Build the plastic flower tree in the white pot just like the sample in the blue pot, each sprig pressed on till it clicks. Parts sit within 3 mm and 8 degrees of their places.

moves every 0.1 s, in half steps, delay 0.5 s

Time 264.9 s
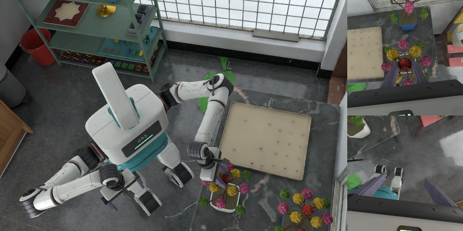C558 R404839354500600500423500436128e332786336 L504843368534593491474500403040e506785445

L500502500e497494503
L501496498
L501496498500500500500
hold
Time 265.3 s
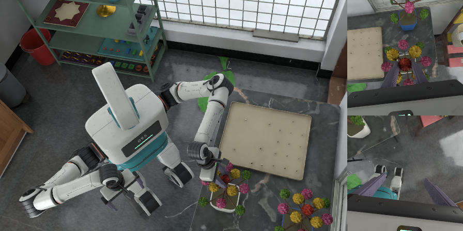C558 R404839354500600500423500436128e332786336 L504843368534593491474500403040e506785445

hold
L501496498498500499500
L501496498498500496510
L501496498498500496506
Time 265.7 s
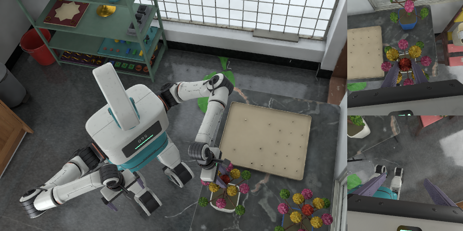C558 R404839354500600500423500436128e332786336 L504843368533594491474500403040e505784445

hold
hold
hold
hold
hold
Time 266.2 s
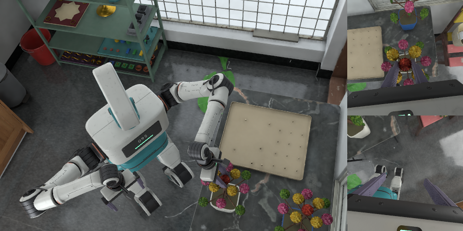C558 R404839354500600500423500436128e332786336 L504843368534594491474500403040e505784445

hold
L488480505
L474456509
L460432513
L450422515
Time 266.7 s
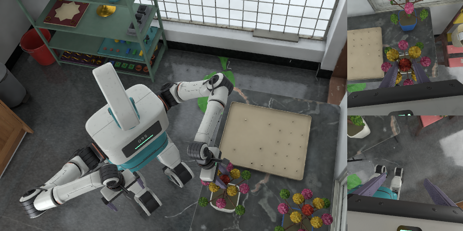C558 R404839354500600500423500436128e332786336 L504842368535593490474500403046e505784445

L443424517
L443434517e460466500
L453452512e461466506
L465472509e467470508
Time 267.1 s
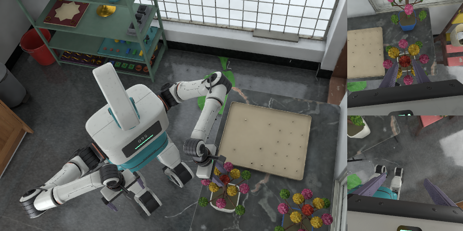C558 R404839354500600500423500436128e332786336 L499833370535593490474500404046e502780446

L482488505e481482507
Le493494502
hold
hold
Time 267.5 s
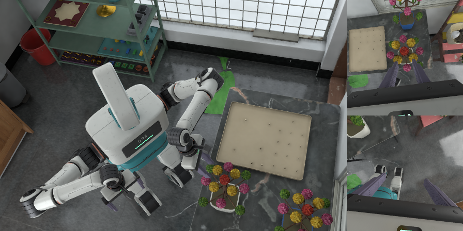C558 R404839354500600500423500436128e332786336 L487819373535593490474500404046e494772446

hold
hold
hold
hold
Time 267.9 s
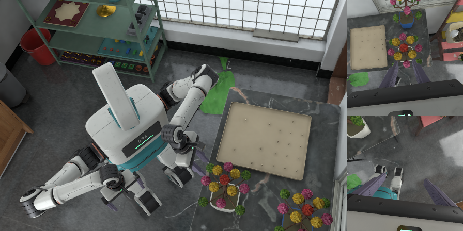C558 R404839354500600500423500436128e332786336 L484817373535593490474500403046e491770447

hold
hold
hold
hold
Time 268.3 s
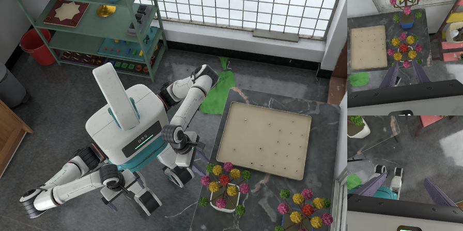C558 R404839354500600500423500436128e332786336 L484817373535593490474500403046e491770447

hold
hold
hold
hold
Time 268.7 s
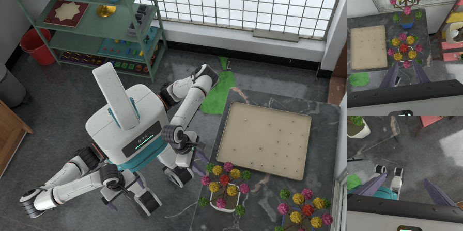C558 R404839354500600500423500436128e332786336 L484817373535593490474500403046e491770447

done
